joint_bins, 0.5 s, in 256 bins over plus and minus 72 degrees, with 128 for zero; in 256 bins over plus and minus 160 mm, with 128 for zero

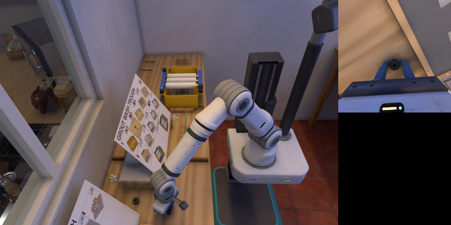R joints 54 31 104 0 46 64, 366 -426 15, 0 1 -100, 88 -47 -1, 40. Torso joints 360. Base. Camera 802 -318 964, -73 -10 -67, -7 99 -8

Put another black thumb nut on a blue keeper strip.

128 128 128 128 128 128 0 128 128 128 128
